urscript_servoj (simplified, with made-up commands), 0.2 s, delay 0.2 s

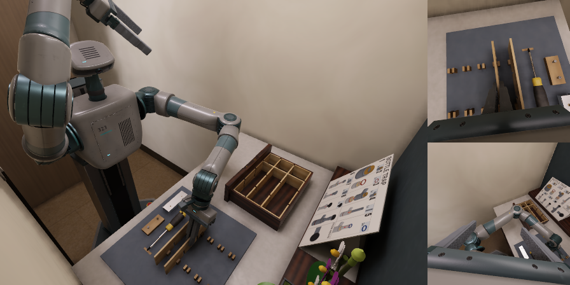R joints 129 7 -34 96 114 -99 -117, 276 89 677, 18 67 -72, 84 -48 -24, 128. L joints 86 15 -92 91 -88 68 -16, 602 -90 51, -1 -35 -94, -100 3 0, 5. Torso joints 668. Base. Camera 914 -410 849, -45 66 -60, 81 58 3
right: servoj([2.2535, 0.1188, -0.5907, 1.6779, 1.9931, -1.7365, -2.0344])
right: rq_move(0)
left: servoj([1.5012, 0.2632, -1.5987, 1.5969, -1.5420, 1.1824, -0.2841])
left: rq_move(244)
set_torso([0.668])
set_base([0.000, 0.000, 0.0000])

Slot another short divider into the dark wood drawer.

left: servoj([1.5447, 0.2659, -1.5713, 1.6064, -1.5027, 1.2196, -0.2753])
left: rq_move(254)
set_base([0.000, 0.000, -0.0003])
